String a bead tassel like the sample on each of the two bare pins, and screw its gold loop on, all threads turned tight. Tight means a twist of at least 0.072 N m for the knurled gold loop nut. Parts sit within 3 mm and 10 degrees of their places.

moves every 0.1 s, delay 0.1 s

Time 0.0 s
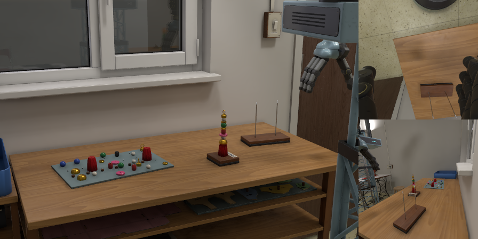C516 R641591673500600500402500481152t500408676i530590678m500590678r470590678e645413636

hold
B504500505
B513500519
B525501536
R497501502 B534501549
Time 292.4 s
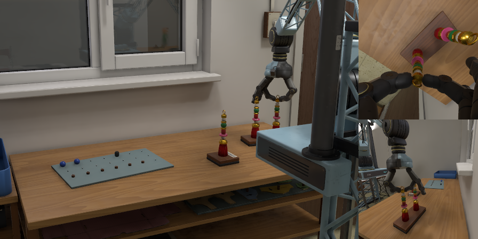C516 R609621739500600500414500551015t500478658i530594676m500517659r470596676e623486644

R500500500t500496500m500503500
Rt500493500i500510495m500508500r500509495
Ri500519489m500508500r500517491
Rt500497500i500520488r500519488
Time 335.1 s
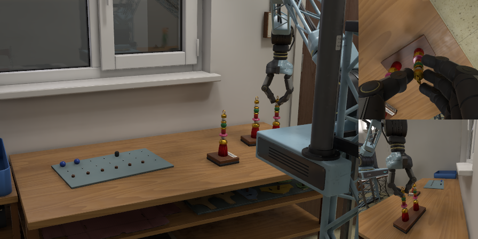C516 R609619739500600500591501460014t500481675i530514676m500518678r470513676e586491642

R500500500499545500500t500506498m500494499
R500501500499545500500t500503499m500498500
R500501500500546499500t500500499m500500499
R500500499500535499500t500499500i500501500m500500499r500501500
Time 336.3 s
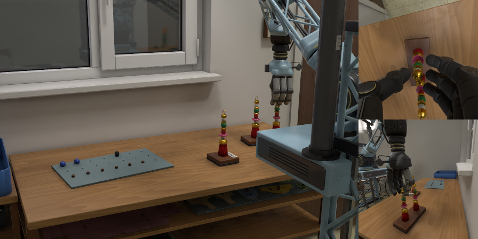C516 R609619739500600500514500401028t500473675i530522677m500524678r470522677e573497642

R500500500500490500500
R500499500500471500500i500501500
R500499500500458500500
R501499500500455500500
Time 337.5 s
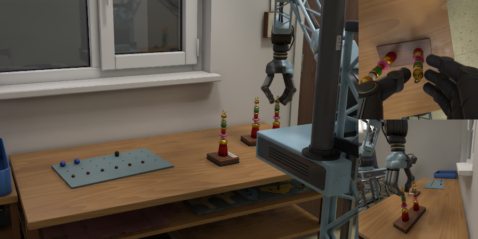C516 R609618738500600500599500516023t500475675i530522678m500521678r470521678e593488642

R500500500500499500500i500496500
Rt500504501m500501500
Rt500501500i500501500m500498499
R500500500500504500500t500504498i500499499m500495498r500497499
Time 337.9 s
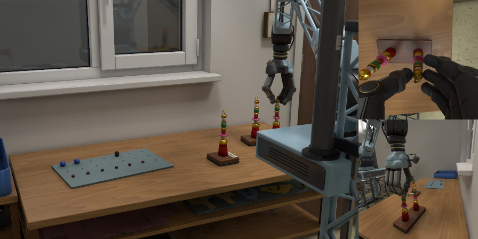C516 R609618739500600500597500524018t500478676i530518678m500519678r470517678e594488642

R500500500500520500500t500508496i500496498m500493497r500495498
R500501500500538500500t500509497m500493498
R500501500500546500500t500509497
R500500500500546500500i500498500m500493498
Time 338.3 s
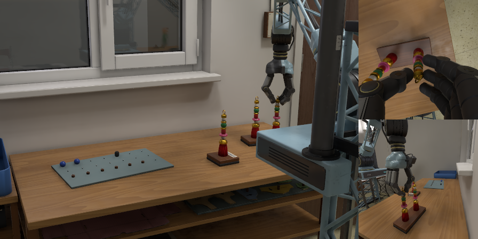C516 R609619738500600500600500495015t500480675i530515676m500519678r470513676e590489642

R501501500499546500500t500508497i500498500m500491498r500498500
R501501500500546500500
R501501500500546500500t500507498m500492498
R501501500500546500500t500506498
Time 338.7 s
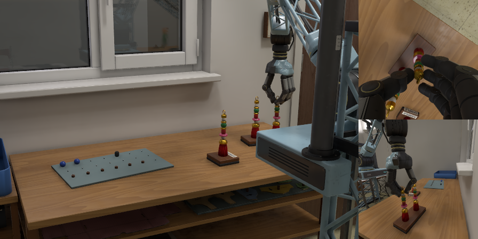C516 R609619739500600500572500431014t500481674i530513676m500518678r470511676e581492642

R501501500499545500500i500501501m500493498
R501501500500535500500t500503499m500496499
R501501500500517500500t500501500i500500499m500499500
Rt500499500i500500499m500500499r500501500
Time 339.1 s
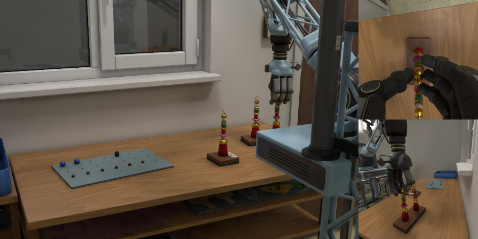C516 R609619739500600500518500402015t500481675i530513677m500519679r470511676e574496642

Rr500502500
Rt500499499i500502500m500500499
Ri500502500m500501500r500502500
Rt500495499i500506500m500505500r500506500
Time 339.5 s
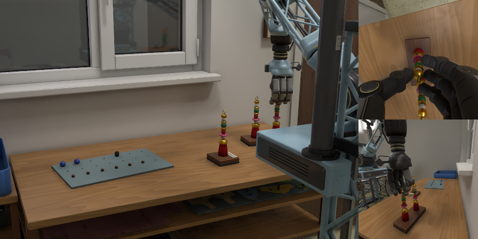C516 R609619739500600500514500401018t500479675i530513676m500520678r470512676e574497642

Rt500493500i500508501m500506500r500510501
Rt500493501i500508502m500504500r500510502
Rt500497501i500506502
Rt500500501r500504501
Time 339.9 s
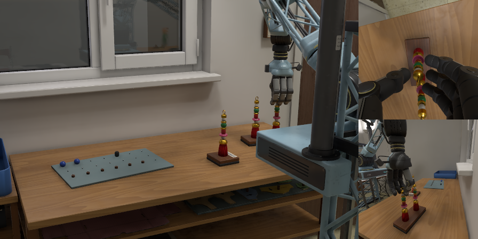C516 R609619739500600500514500401029t500473675i530521677m500525678r470521677e574497642

Ri500502501
hold
R500499500i500501500r500501500
hold
hold
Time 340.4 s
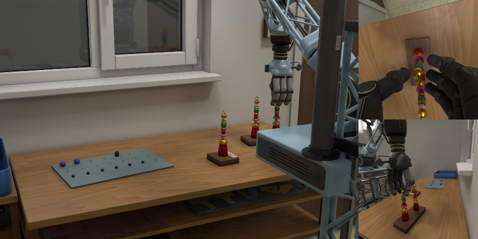C516 R609619739500600500514500401029t500473676i530524678m500525678r470525678e574496642

hold
R500499500500481500500
R500499500500462500500
R501499500500455500500
R500500499500454500500
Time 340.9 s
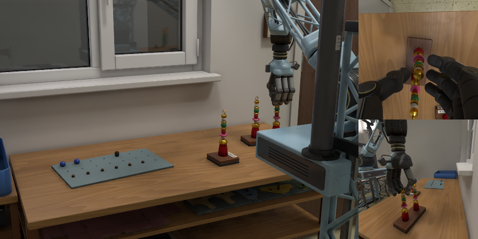C516 R609618739500600500541500409029t500473676i530525678m500525678r470525678e577494642

R500499500501454500500
R501499499500455500500
R500500499500455500500i500499500m500499500r500499500
R499500500500454501500t500504500i500496500m500495500r500496500
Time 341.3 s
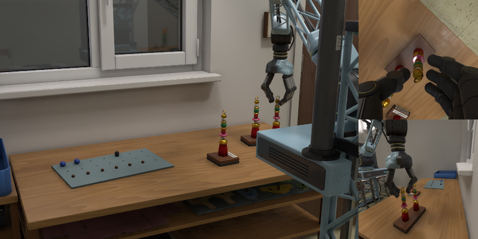C516 R609618738500600500590500457029t500473676i530525678m500525678r470525678e585490642

R500499500500453501500i500495500r500495500
R501499500500463500500t500504500m500495500r500495500
R500500500500483500500t500504500i500495500m500495500r500495500
Rt500504500
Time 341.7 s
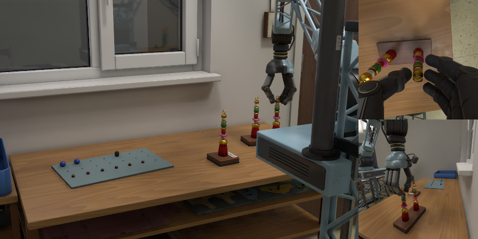C516 R609618739500600500598500521021t500476676i530521678m500521678r470521678e594488642

R500500500500500500500t500501500i500499500m500499500r500499500
Rt500504498i500499499m500497498r500499499
Rt500508497i500497499m500495498r500497499
R500501500500511500500t500509497i500497499
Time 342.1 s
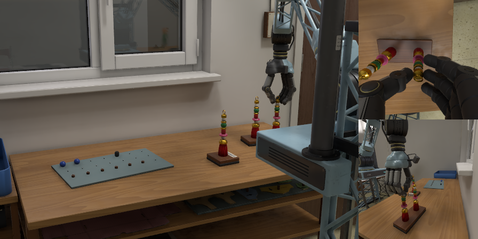C516 R609618739500600500597500524017t500479675i530517677m500519678r470517678e594488642

R501500500500530500500t500508497i500497499m500494498r500497499
R501500500500544500500
R501501500500547500500t500509497i500498499m500492498r500497499
R501501501500547500500
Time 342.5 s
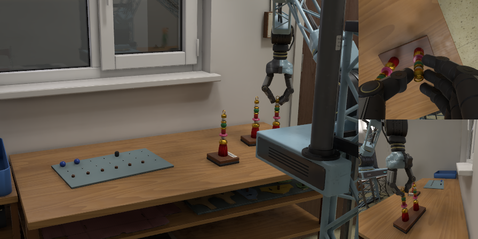C516 R609618738500600500597500477015t500481675i530514676m500519678r470514677e589489642

R501501501500546500500t500507498m500493498
R501501501500546500500i500499500
R501501500500546500500t500506498r500501500
R502501500499546499500t500506498i500500501e476513501
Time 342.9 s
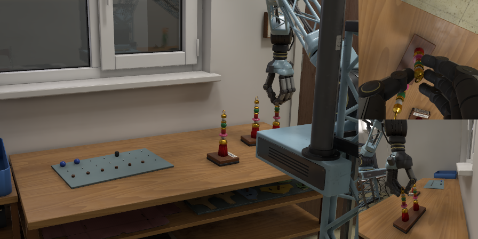C516 R608619739499600500560501420015t500481675i530513676m500519678r470512676e581492642

R503501500499543499500t500504498m500495498
R502501500500527500500t500502500i500501500m500499500r500499500
R502500499500510500500t500499500i500500499m500501500r500499500
R501500499i500501499m500501500r500501500
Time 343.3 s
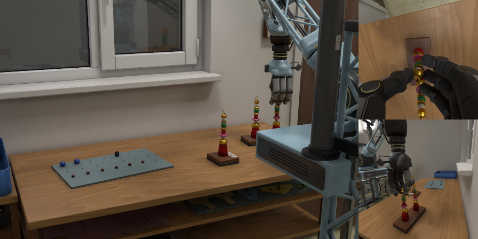C516 R609619739500600500514500401016t500480675i530514677m500519678r470513676e573497642

Rt500500499m500502500
Rt500499499i500502500m500502500r500502500
Rt500497499i500504500m500504500r500503500
Rt500494500i500507501m500505500r500508501
Rt500493501i500508502r500509502
